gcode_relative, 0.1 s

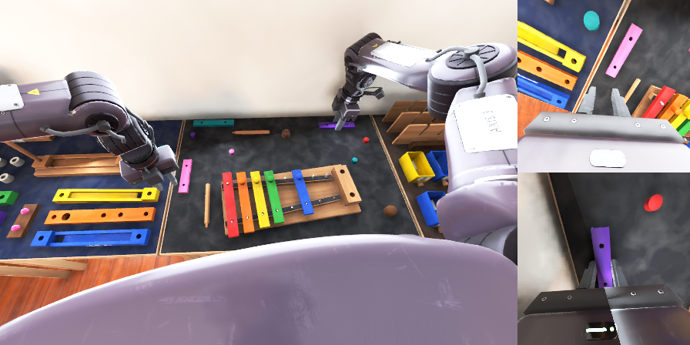R 604 -414 775, 0 0 -100, -99 16 0, 27. L 415 189 862, 0 0 -100, 23 -97 0, 30. Base. Camera 122 -13 1364, 48 -9 -87, -19 -98 0

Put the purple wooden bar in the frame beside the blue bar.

T1 G91 G1 X-9.4 Y6.7 Z12.3 A0.0 B0.0 C3.3 S0.0
